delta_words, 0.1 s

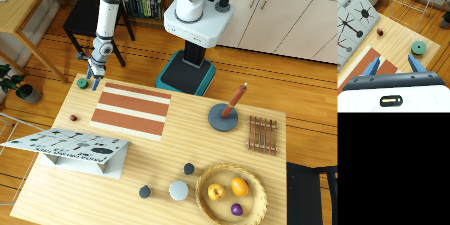R -424 853 523, -50 77 -40, -49 13 86, 82. Base. Camera 1719, -2 93 38, 100 2 0

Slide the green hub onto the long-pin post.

R left 32 down 17 away 47 tipaway 4 tipleft 2
